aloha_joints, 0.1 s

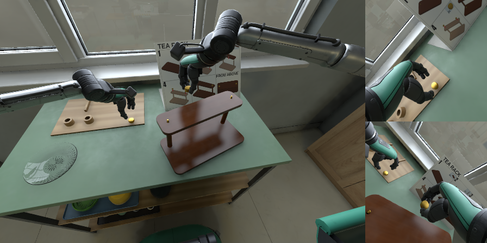R joints 101 53 -89 112 67 -66 47, 535 -125 207, 1 0 -100, 96 29 1, 18, tips 14 30 124, 24 61 125, 6 63 125, -10 43 56, -22 42 50. L joints 93 42 -100 95 59 -50 48, 593 109 79, 0 0 -100, -95 31 0, 42, tips 15 -18 124, 23 -75 125, 6 -75 126, -10 -40 66, -22 -39 59. Torso joints 245. Base. Head -11 41. Camera 135 -17 495, 65 -15 -75, -20 -98 2
[1.628, 0.733, -1.738, 1.649, 1.026, -0.868, 0.833, 0.44, 0.015, -0.018, 0.124, 0.023, -0.075, 0.125, 0.006, -0.075, 0.126, -0.010, -0.040, 0.066, -0.022, -0.039, 0.059, 1.769, 0.923, -1.545, 1.955, 1.177, -1.159, 0.829, 0.18, 0.014, 0.030, 0.124, 0.024, 0.061, 0.125, 0.006, 0.063, 0.125, -0.010, 0.043, 0.056, -0.022, 0.042, 0.050, 0.245, 0.000, 0.000, 0.000, -0.200, 0.720]

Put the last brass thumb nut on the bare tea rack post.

[1.607, 0.730, -1.743, 1.644, 0.997, -0.851, 0.849, 0.44, 0.015, -0.018, 0.125, 0.023, -0.075, 0.126, 0.006, -0.075, 0.125, -0.010, -0.040, 0.067, -0.021, -0.039, 0.059, 1.771, 0.932, -1.542, 1.961, 1.189, -1.168, 0.820, 0.03, 0.015, 0.041, 0.121, 0.023, 0.055, 0.123, 0.006, 0.058, 0.123, -0.010, 0.043, 0.056, -0.021, 0.041, 0.051, 0.245, 0.000, 0.000, 0.000, -0.200, 0.720]
